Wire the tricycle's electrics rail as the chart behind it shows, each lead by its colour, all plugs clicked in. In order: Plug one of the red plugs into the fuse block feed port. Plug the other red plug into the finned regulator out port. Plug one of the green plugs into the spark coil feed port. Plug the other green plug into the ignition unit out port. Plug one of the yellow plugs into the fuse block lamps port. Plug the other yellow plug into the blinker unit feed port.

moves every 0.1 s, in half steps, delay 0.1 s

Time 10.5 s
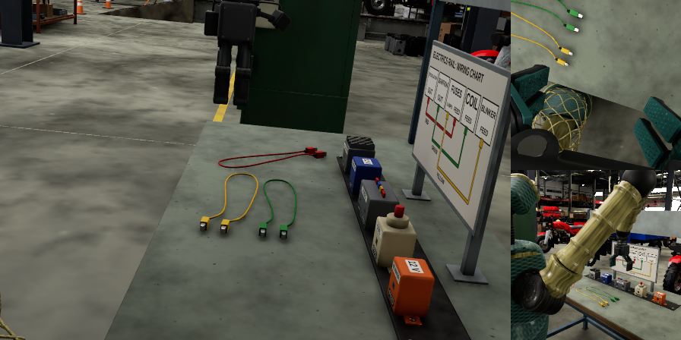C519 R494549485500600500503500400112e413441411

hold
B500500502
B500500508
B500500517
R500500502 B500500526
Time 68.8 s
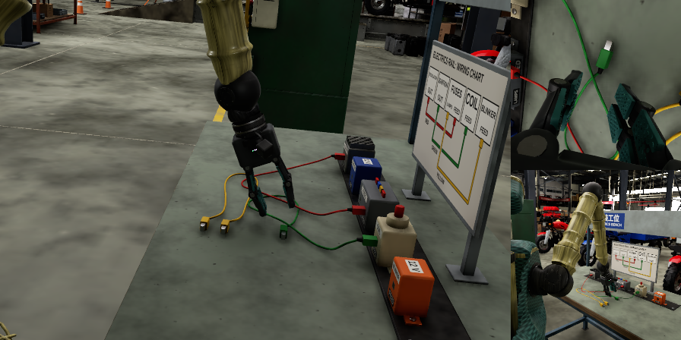C519 R519606523541591499409541502041e456441512

R509516485500504500500
R512520481
R511520485500502500500
R511520491500502500500
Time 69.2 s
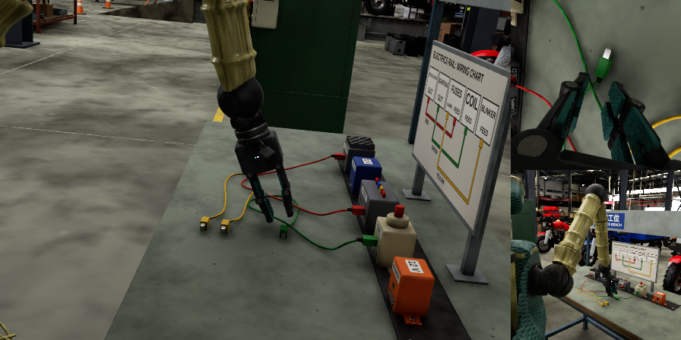C519 R521609520540591498409541504028e460443508

R508516497
R504512498
R502506498
R500502500
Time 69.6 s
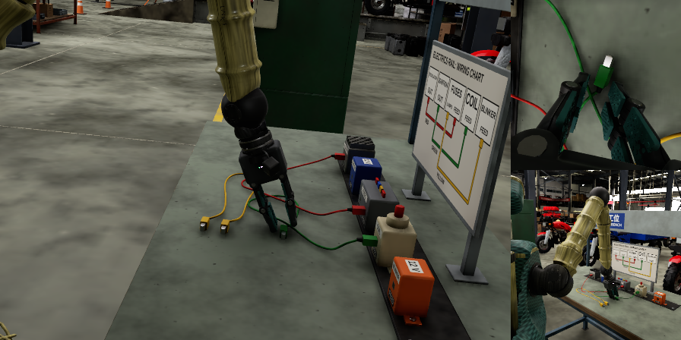C519 R523613518540591498409540505028e464446506

R499502508
R501500514
R500500520
R500500520
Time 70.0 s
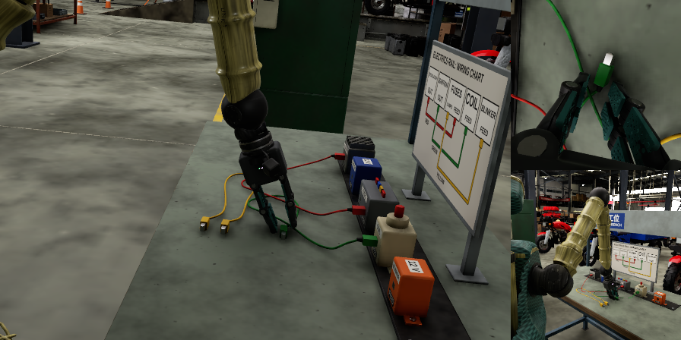C519 R523614519540591498409540505028e465447507

R501500514
hold
R500500502
hold
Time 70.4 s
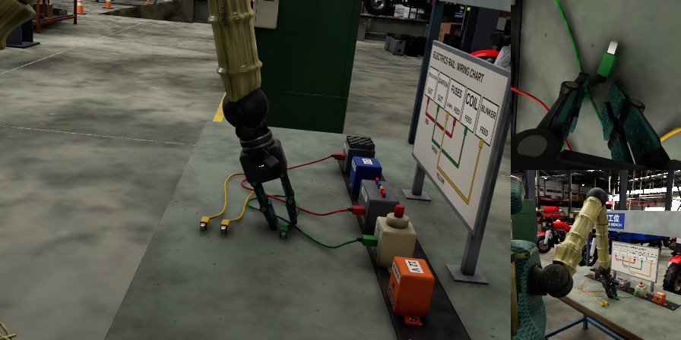C519 R524614522540591498409540505028e464447511

R500500502500500500490
R500500500
R500502496
R498504494
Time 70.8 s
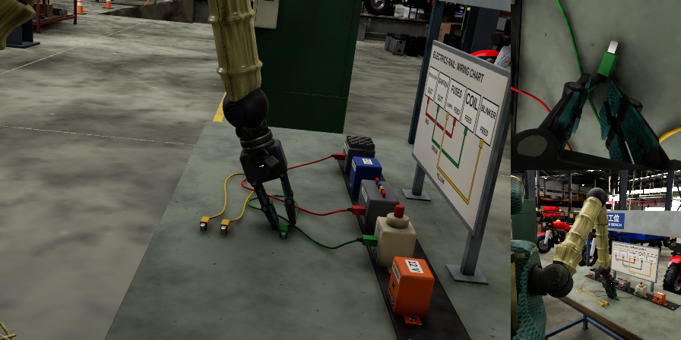C519 R524614523540591498409540505018e464447511

hold
R500502500
hold
hold
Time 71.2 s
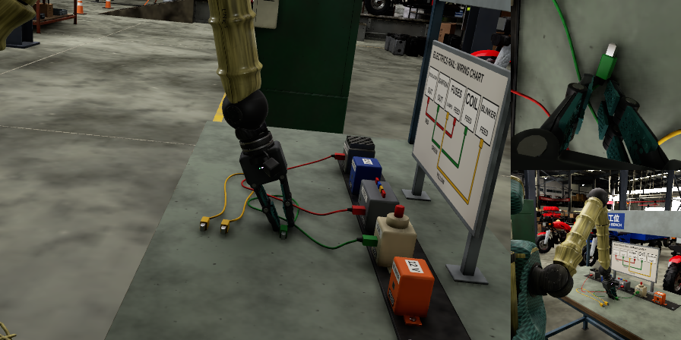C519 R523614522540591498409540505018e465448509

R500502502500500498482
hold
R500502500
hold
